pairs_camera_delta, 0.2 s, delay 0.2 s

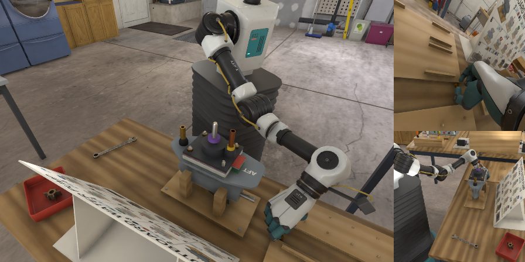R 215 269 561, -10 82 56, -85 22 -48, 7, tips 17 31 107, 18 62 108, 6 44 74, -10 40 66, -21 39 59. Base. Camera 562, 1 -79 -61

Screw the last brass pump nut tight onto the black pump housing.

position x=+0 y=+8 z=+5 grip=-2 thumb thumb_x=+0 thumb_y=+2 thumb_z=+0 index index_x=+0 index_y=-2 index_z=+0 middle middle_x=+0 middle_y=+0 middle_z=+0 ring ring_x=+0 ring_y=+0 ring_z=+0 little little_x=+0 little_y=+0 little_z=+0 | base forward=+0 left=+0 turn_left=+0.0
